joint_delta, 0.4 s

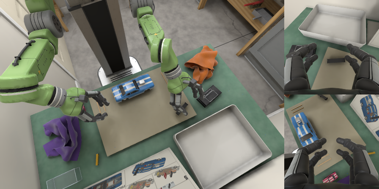R joints 11 -27 86 53 78 -124 71, 523 -142 137, 26 52 -81, 88 -48 -3, 25, tips 18 -21 147, 18 20 146, -18 21 147, -18 -21 146. L joints -10 -22 65 63 -3 -73 139, 637 194 94, 72 24 -65, 30 -95 -3, 78, tips 18 47 147, 18 -47 146, -18 -47 146, -18 47 146. Torso joints 740. Base. Camera 709 -37 643, -33 11 -94, 40 91 -3

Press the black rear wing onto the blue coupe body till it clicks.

R629516478509493558478501t500500500i500500501m500500500r500501500 L438502445506330564658500t500500500i500500500m500500500r500501500 T499 B500500500
